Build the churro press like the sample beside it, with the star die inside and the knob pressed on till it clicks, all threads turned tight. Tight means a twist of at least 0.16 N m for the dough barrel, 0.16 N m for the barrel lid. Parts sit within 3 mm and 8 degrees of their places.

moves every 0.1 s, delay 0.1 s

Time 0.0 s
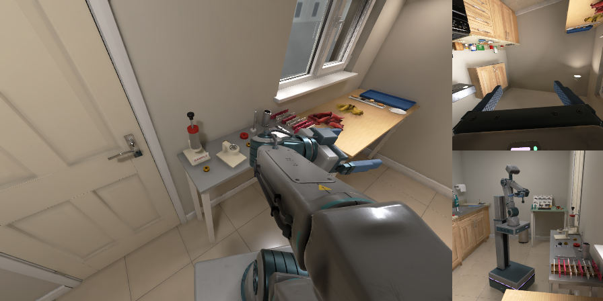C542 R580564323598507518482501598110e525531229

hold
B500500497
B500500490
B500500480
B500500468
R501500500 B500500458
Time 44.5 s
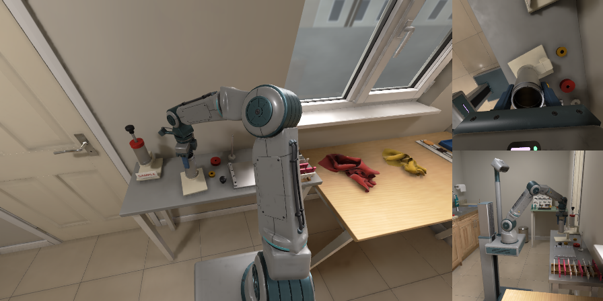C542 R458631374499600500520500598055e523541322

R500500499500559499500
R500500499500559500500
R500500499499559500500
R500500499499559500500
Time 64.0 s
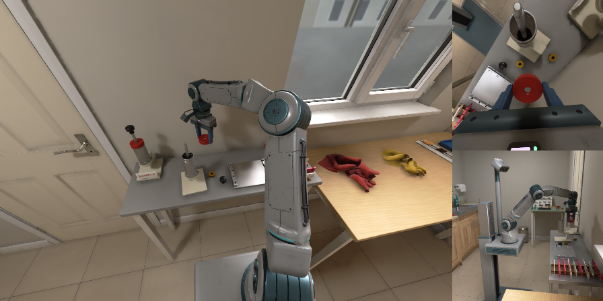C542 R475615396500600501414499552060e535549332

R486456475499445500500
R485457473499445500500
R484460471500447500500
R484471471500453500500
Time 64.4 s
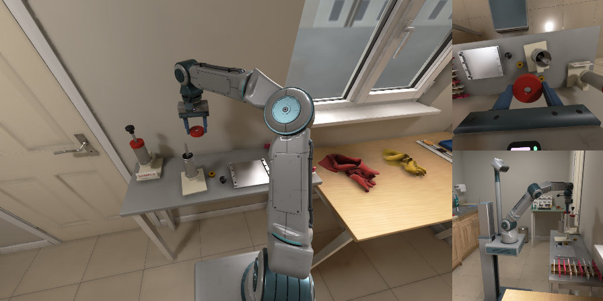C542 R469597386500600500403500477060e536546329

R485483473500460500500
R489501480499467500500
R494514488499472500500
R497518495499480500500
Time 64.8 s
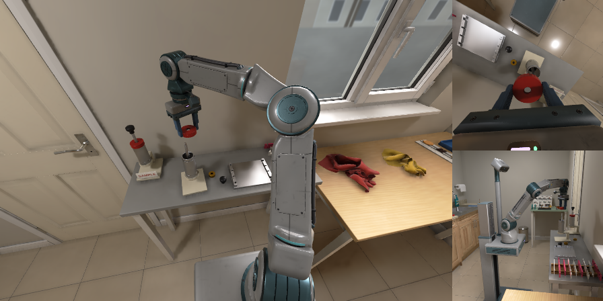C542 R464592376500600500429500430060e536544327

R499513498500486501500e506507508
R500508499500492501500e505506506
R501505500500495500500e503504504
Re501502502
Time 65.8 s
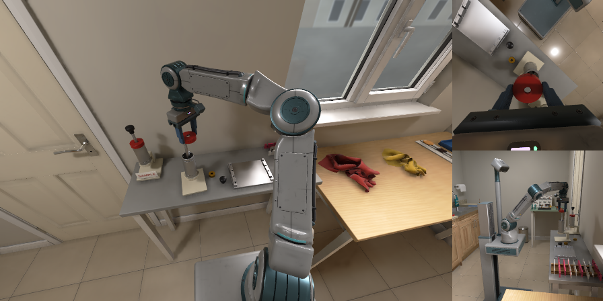C542 R463598375499600500444500417060e539547330

R496500499
R491501499501500500500
R489502499
R490502499
R493503499
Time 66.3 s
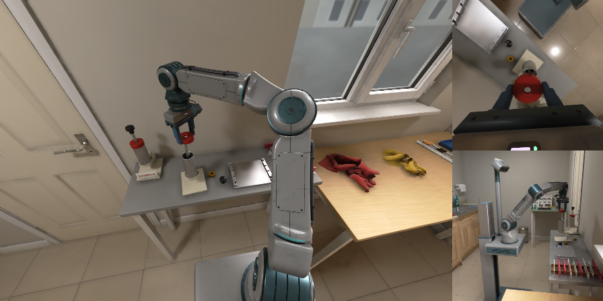C542 R460598375500600501444500417060e536548331

R496503499
R499506500
R500509500
R500511500
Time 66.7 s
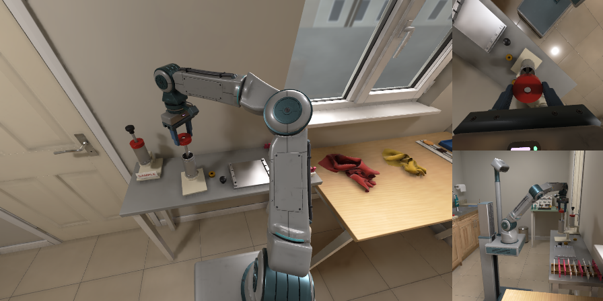C542 R458600374499600501444500417060e535548332

R500512500
R500515500
R500520500
R500524500
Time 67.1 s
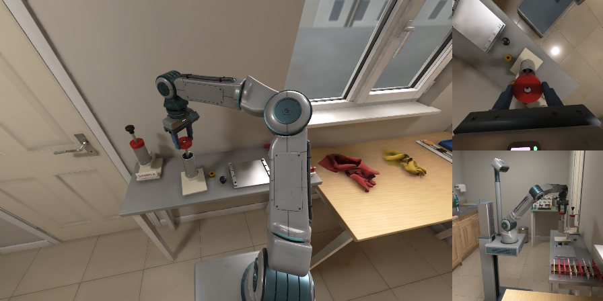C542 R458605375499600501444500417060e536549333

R501525500
R501522500
R500518500
R500514499
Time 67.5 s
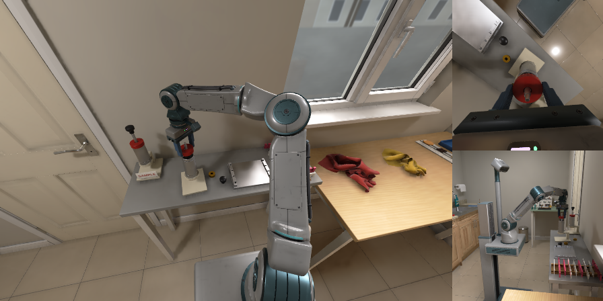C542 R458615375499600501444500417060e537551335

R500511500
R501509500
R500508500
R500506500
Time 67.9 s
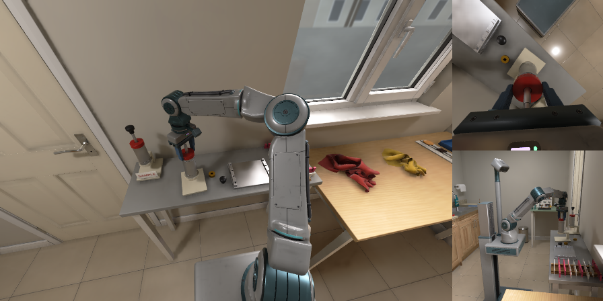C542 R458620374499600501444500417060e538553336

R500504500
R499503501
hold
hold
R500503500500515500500e499498499
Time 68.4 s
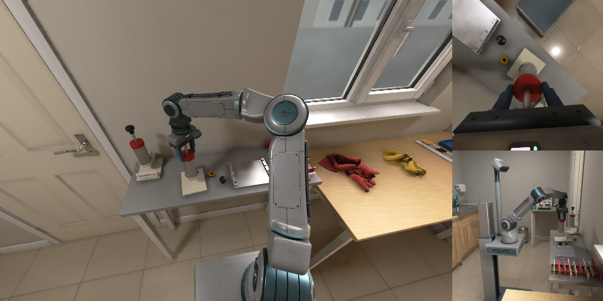C542 R458621375499600501444500417060e537553337

R500503500500532500500
R500503500500547500500
R500503500500555500500
R500503500500560500500
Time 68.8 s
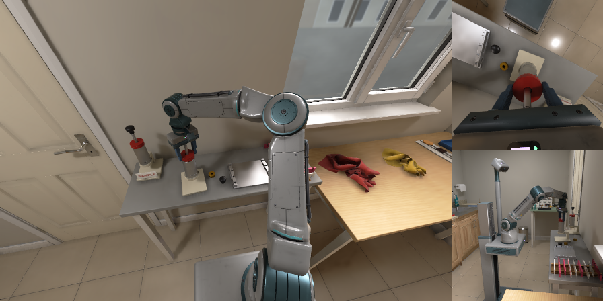C542 R458621374499600500412500452060e535549332

R500503500500561500500
R500503500500562500500
R500503500500562500500e488490486
R500503500500561500500
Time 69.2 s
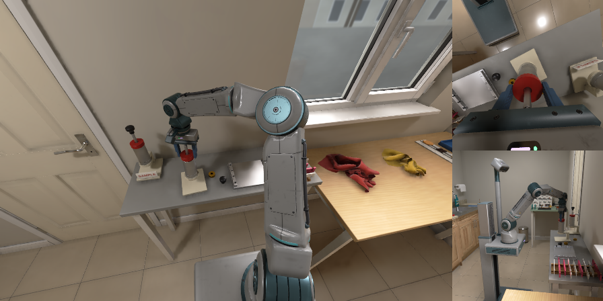C542 R458621374500600500406500534060e529543326

R500503500500561500500
R500503500500561500500
R500503500500561500500
R500503500500561500500
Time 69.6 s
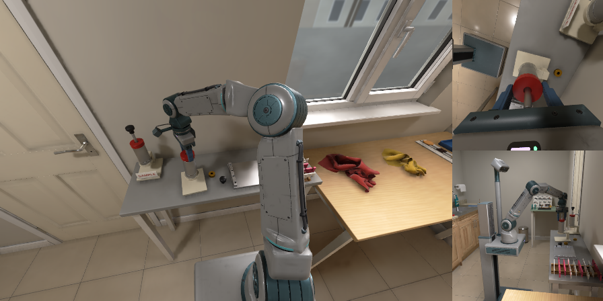C542 R458621374500600500453500588060e525540322

R500503500500561500500
R500502500500561500500
R500502500500562500500
R500502500500562500500
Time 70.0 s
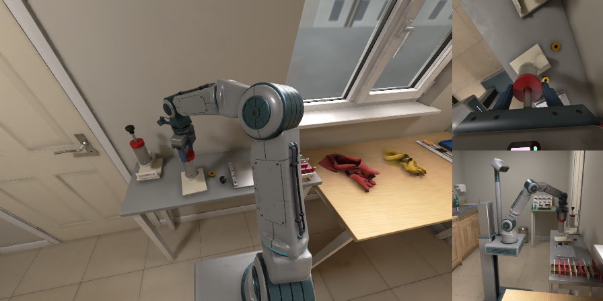C542 R458621374500600500535500594060e520538317

R500502500500561500500e492498494
R501502500500561500500
R501502500500561500500
R501502500500561500500
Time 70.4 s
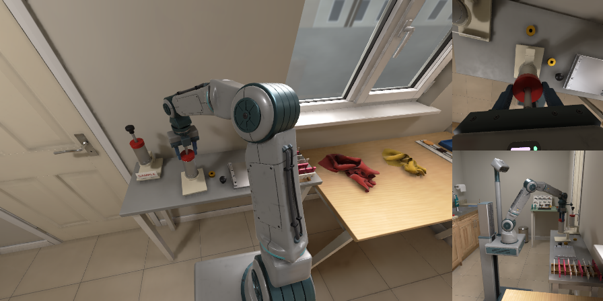C542 R458621374499600500594501535060e517536313

R501502500500561500500
R501502500500562500500
R501502500500562500500
R501502500500561500500
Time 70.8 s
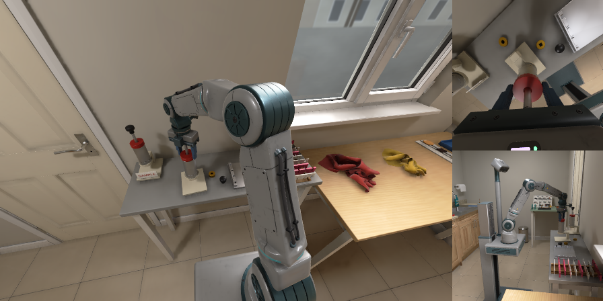C542 R459622375499600501588501453060e513535310

R501502500500561500500
R501502500500561500500
R501502500500561500500
R501502500500561500500
